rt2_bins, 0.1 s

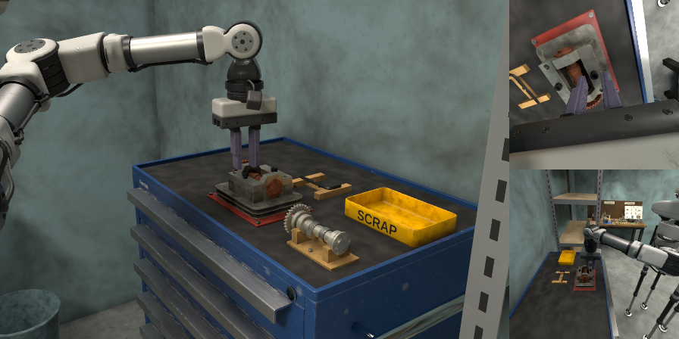R 730 -94 1057, -1 0 -100, -85 52 0, 22. Base. Camera -35 -618 1357, 79 52 -32, 55 -84 -1

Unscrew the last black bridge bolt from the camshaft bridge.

0 130 127 129 127 127 86 205 128 128 128
